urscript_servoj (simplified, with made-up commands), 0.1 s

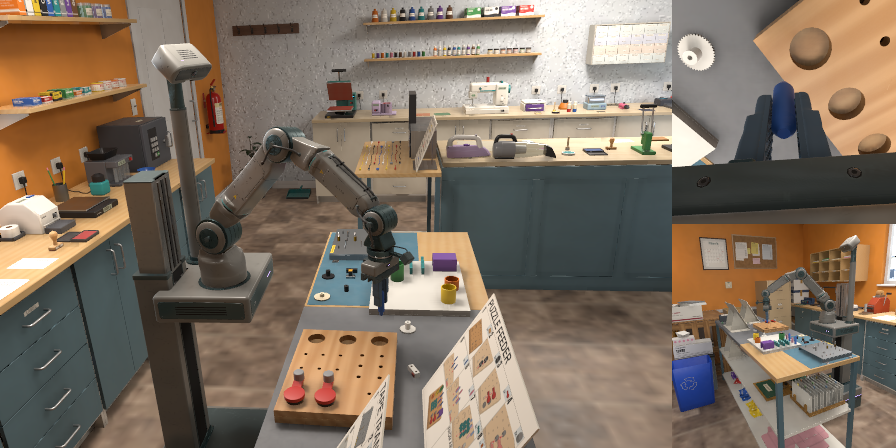R joints 15 36 -16 89 11 57 -1, 564 -245 140, -1 0 -100, -55 -83 0, 16. Torso joints 532. Base. Camera 593 -1513 814, -10 94 -34, 99 9 -4
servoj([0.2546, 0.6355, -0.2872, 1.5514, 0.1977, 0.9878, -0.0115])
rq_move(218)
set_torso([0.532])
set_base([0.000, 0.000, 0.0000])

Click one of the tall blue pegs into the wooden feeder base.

servoj([0.3472, 0.7027, -0.2850, 1.4366, 0.2072, 1.0330, -0.0824])
rq_move(233)
set_base([0.000, 0.000, 0.0001])
